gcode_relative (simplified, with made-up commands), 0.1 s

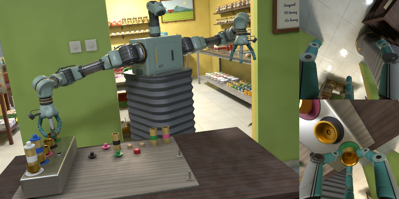R 65 -705 132, 0 0 -100, -99 15 0, 39, tips 0 -27 146, 25 14 146, -23 14 146. L 304 439 338, 0 0 -100, 53 -85 0, 142, tips 0 82 147, 71 -41 147, -71 -41 147. Base. Camera 1388 -1050 561, -80 56 -23, 59 80 -10

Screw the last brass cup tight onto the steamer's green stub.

T1 G91 G1 X0.0 Y0.0 Z0.0 A0.0 B-0.1 C-11.7 S24.8
